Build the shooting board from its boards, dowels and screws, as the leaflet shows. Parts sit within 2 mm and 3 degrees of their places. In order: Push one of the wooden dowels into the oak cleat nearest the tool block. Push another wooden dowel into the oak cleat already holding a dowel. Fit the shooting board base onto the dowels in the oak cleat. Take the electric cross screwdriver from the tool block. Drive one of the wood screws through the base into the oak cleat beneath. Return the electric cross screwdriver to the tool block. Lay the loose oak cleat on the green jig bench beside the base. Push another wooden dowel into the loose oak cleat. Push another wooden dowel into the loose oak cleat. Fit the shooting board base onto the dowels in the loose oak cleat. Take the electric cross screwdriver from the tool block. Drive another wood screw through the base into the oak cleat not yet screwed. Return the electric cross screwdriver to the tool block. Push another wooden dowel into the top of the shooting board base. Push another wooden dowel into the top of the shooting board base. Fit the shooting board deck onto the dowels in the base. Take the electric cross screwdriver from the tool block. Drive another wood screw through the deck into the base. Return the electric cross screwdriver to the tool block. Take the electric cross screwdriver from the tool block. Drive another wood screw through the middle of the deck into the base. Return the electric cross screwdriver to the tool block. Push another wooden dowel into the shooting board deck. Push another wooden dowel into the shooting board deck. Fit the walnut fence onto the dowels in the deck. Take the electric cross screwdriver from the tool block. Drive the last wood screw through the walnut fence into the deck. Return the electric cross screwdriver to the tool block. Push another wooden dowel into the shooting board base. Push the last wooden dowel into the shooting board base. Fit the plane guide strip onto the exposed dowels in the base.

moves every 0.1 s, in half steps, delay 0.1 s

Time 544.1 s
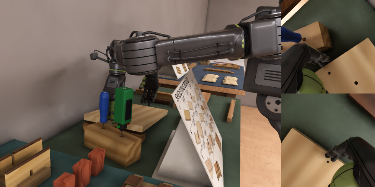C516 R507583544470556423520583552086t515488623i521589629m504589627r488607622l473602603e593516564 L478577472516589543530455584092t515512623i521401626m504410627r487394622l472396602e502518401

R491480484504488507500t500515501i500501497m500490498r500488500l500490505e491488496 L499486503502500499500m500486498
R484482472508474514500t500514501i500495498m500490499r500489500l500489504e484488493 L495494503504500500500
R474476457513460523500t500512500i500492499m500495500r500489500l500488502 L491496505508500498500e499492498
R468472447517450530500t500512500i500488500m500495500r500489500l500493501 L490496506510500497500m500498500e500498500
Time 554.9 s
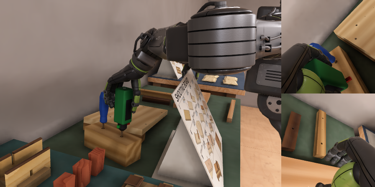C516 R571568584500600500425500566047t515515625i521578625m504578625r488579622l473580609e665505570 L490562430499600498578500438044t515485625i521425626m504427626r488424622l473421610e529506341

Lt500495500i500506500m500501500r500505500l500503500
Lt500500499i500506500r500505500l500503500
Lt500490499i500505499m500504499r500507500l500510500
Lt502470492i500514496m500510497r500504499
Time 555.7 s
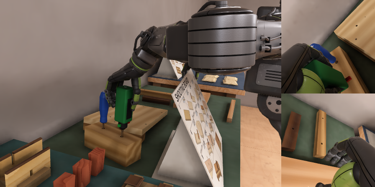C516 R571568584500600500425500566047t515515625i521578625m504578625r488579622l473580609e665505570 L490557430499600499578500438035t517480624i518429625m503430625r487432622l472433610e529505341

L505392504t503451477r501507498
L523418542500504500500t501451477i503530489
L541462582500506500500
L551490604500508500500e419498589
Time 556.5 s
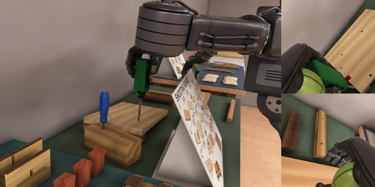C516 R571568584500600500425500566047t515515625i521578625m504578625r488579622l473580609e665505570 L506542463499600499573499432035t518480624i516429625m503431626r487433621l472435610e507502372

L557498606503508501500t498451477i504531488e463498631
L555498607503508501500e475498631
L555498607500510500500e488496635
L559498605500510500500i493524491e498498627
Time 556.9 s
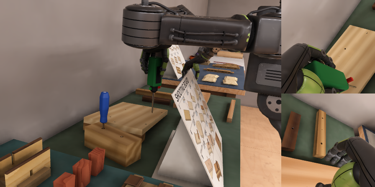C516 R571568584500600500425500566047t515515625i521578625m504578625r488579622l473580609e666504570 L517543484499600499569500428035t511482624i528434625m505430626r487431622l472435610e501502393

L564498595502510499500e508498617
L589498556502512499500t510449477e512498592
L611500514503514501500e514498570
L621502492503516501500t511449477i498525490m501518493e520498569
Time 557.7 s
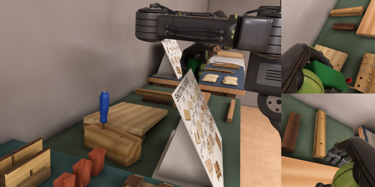C516 R571568584500600500425500566047t515515625i521578625m504578625r488579622l473580609e665505570 L561544500499600500553500415035t512481624i521431625m504430626r486431622l472435610e509501437

L535514497
L513510495499502498500
hold
Lt508449477i499527490
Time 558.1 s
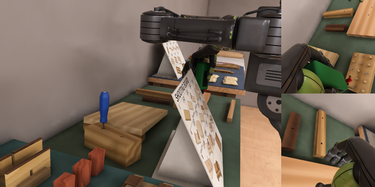C516 R571568584500600500425500566047t515515625i521578625m504578625r488579622l473580609e665505570 L565547499500600500551500414035t513481624i521431625m504430626r486431622l472435610e511502440

hold
L500496500
L490496508
L483494514498500501500
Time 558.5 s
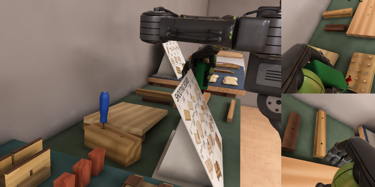C516 R571568584500600500425500566047t515515625i521578625m504578625r488579622l473580609e665505570 L565547500500600500551500414035t515481624i521431626m504430626r486432622l472435610e511502440

L487494510
hold
hold
L501496497
L500498496
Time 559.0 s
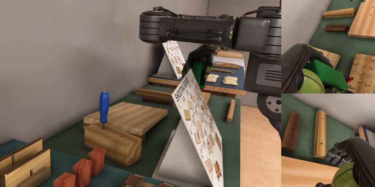C516 R571568584500600500425500566047t515515625i521578625m504578625r488579622l473580609e665505570 L563547502500600499551499414035t515481624i521431626m504430626r486432622l472435610e510502439

L500504496501500497500
L502510495
L502514495
L500514496502502499500
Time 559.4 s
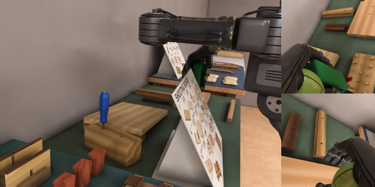C516 R571568584500600500425500566047t515515625i521578625m504578625r488579622l473580609e665505570 L563549502501600499551499414035t515481624i521431626m504430626r486432622l472435610e510504439

L501510497
L501508497
L501504497
L501504497i499529489r503508498
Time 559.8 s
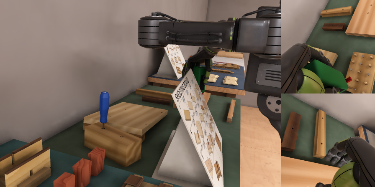C516 R571568584500600500425500566047t515515625i521578625m504578625r488579622l473580609e665505570 L562552502502600500550499413035t515481624i521431626m504430626r486432622l472435610e509506438

hold
L498504497
L496504497
L495506496
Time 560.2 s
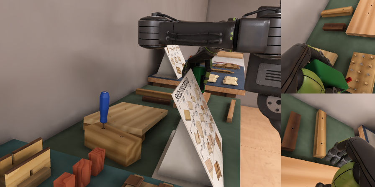C516 R571568584500600500425500566047t515515625i521578625m504578625r488579622l473580609e665505570 L562552502501600500550499413035t516481624i521431626m504431626r487433621l472435610e509506438

L500508496
L504510495
hold
L503504496
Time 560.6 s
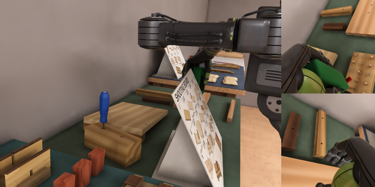C516 R571568584500600500425500566047t515515625i521578625m504578625r488579622l473580609e665505570 L562552502502600500550499414035t517481624i521431626m504431626r487433621l472435610e509507437

L500496496
L500484496
L500470496
L503458496
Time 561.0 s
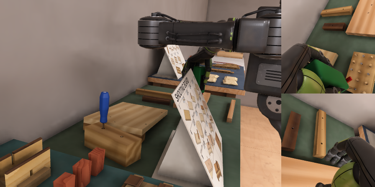C516 R571568584500600500425500566047t515515625i521578625m504578625r488579622l473580609e665505570 L562551502502600499550499414035t517481624i521431626m504431626r487433621l472435610e509506438

L503452496t502449477e502466503
L501450497
L499456498
L501468497
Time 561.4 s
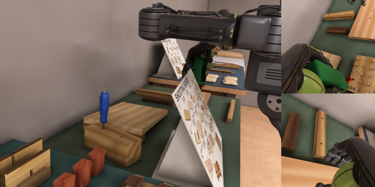C516 R571568584500600500425500566047t515515625i521578625m504578625r488579622l473580609e665504570 L562541501502600500550499413035t516481624i521431626m504431626r487433621l472435610e509499438

L501480497
hold
hold
hold
L485488494500498500500
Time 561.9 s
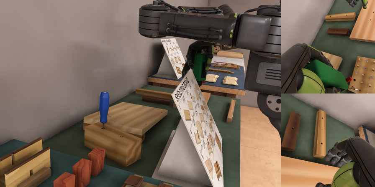C516 R571568584500600500425500566047t515515625i521578625m504578625r488579622l473580609e665504570 L562539502502600500550499413035t516481624i521431626m504431626r487433621l472435610e509498438

L464480493498496501500
L426482491497492502500
L393490489497490502500
L375492485497488502500
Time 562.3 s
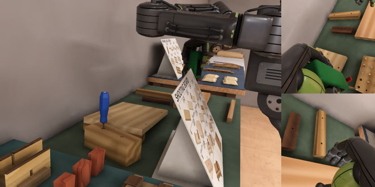C516 R571568584500600500425500566047t515515625i521578625m504578625r488579622l473580609e665504570 L554536501501600498553498415035t516481624i521431626m504431626r487433621l472435610e507497432

L375492485497488502500
L376492487495488503500t501450477
L378492483496490505500e491500443
L384492469497490504500e492498433
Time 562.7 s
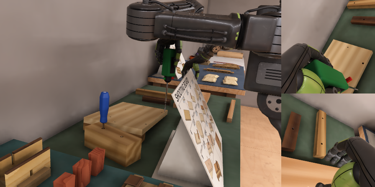C516 R571568584500600500425500566047t515515625i521578625m504578625r488579622l473580609e665504570 L526536498501600495560495420035t516481624i521431626m504431626r487433622l472435610e502499415

L388492448497490504500e495498421
L392492434497492502500
L397492431498494501500
L407494435499494503500
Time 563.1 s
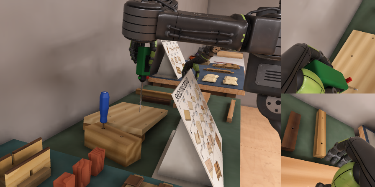C516 R571568584500600500425500566047t515515625i521578625m504578625r488579622l473580609e666505570 L502535488499600492565494425035t515481624i521431626m504431626r487432622l472435610e501499399

L418498443499494503500
L445506462
L473516481498498501500
L493512492
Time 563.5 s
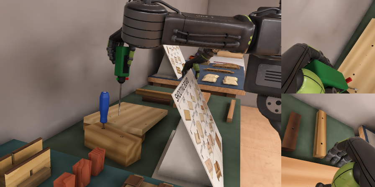C516 R571568584500600500425500566047t515515625i521578625m504578625r488579622l473580609e666505570 L484535476499600492568494427035t514481624i521431626m504431626r487432622l472435610e502501387

hold
hold
hold
L501496497
L497498495
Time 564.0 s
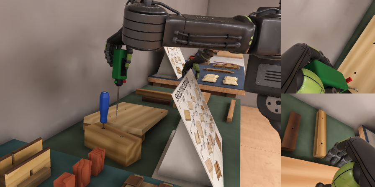C516 R571568584500600500425500566047t515515625i521578625m504578625r488579622l473580609e666505570 L483537476499600491568494427035t515481624i521431626m504431626r487432622l472435610e502502386

L494500494
L494502494
L496504493
L496504493
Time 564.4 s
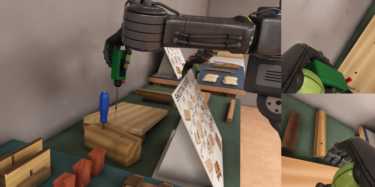C516 R571568584500600500425500566047t515515625i521578625m504578625r488579622l473580609e666505570 L482538475499600491568494427035t515481624i521431626m504431626r487432622l472435610e502503386

L499506494
L500506496
L501506497e500498500
L501506497e500498500
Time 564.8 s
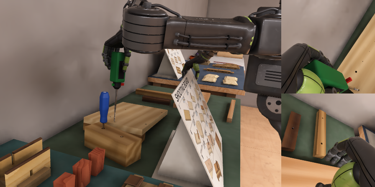C516 R571568584500600500425500566047t515515625i521578625m504578625r488579622l473580609e666505570 L481540474499600491568494427035t514481624i521431626m504431626r487432622l472435610e502504385

L501506497t504450478e500502500
L503508496e500504500
L502506495
R501496497 L500506496
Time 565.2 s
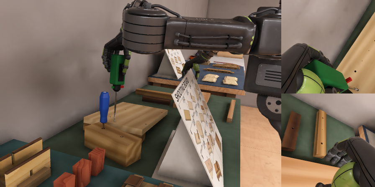C516 R571568584500600500425500566047t515515625i521578625m504578625r488579622l473580609e666505570 L481543474499600491568494427035t515481624i521431626m504431626r487432622l472435610e502504385

L501506497
L501506497
L501506497
L501506497
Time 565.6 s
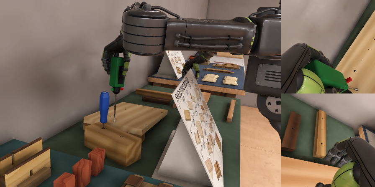C516 R571568584500600500425500566047t515515625i521578625m504578625r488579622l473580609e666505570 L481545474499600491568494427035t515481624i521431626m504431626r487432622l472435610e503505384

L503506496
L502506495
L500506496
L501496497
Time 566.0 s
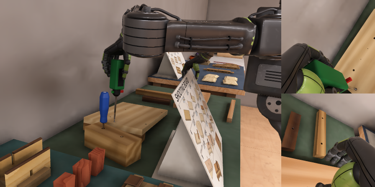C516 R571568584500600500425500566047t515515625i521578625m504578625r488579622l473580609e666505570 L481547474498600491568494427035t515481624i521431626m504431626r487432622l472435610e503506384

hold
hold
hold
hold
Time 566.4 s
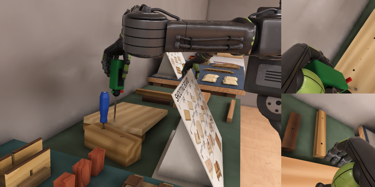C516 R571568584500600500425500566047t515515625i521578625m504578625r488579622l473580609e666505570 L481547474499600490568494427035t515481624i521431626m504431626r487432622l472435610e503506384

hold
L500502496
L502510495
L502516492499500498500
L502520492
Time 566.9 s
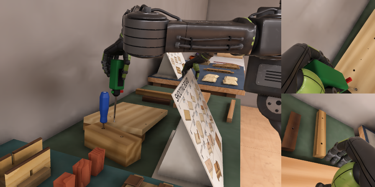C516 R571568584500600500425500566047t515515625i521578625m504578625r488579622l473580609e666505570 L481547474498600491568495427035t515481624i521431626m504431626r487432622l472435610e503506384

L500524491
L500526491496500497500
L500528491t505449477i499528489m500516494r501506498
L500528491
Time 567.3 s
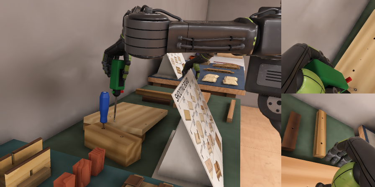C516 R571568584500600500425500566047t515515625i521578625m504578625r488579622l473580609e665505570 L481547474498600491568495427035t516481624i521431626m504431625r487433621l472435610e503507384

hold
L500528488
L500528488
L501528490
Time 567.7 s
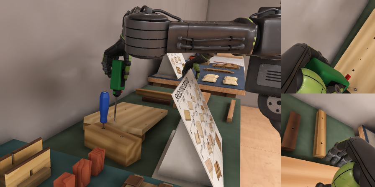C516 R571568584500600500425500566047t515515625i521578625m504578625r488579622l473580609e665505570 L481548474498600491568495427033t525478624i517428626m502432625r488436620l472435610e503507384

L501530490
Lt496453477r500503500
L500530488495500496500
L500530488
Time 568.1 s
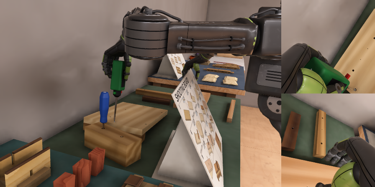C516 R571568584500600500425500566047t515515625i521578625m504578625r488579622l473580609e665505570 L481548474498600491569495427032t528477623i517427625m502433625r488438620l472435610e503507383

Lt494454478r501503500
L503530489
L503530489r500503499
L503532489
